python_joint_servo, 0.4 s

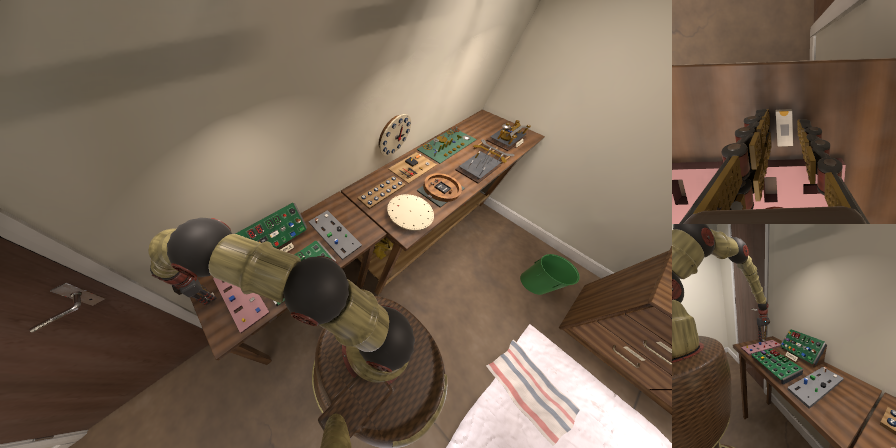R joints -32 42 31 66 0 40 -58, 613 360 28, 0 0 -100, 100 -1 0, 29. Torso joints 276. Base. Camera 36 150 958, 45 -38 -81, -64 -77 1
arm.servo_j([-0.553, 0.739, 0.546, 1.145, -0.005, 0.704, -1.008])
arm.gripper.move(0.029)
torso.move(0.276)
base.move(0.000, 0.000, 0.000)

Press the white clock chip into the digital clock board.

arm.gripper.move(0.009)
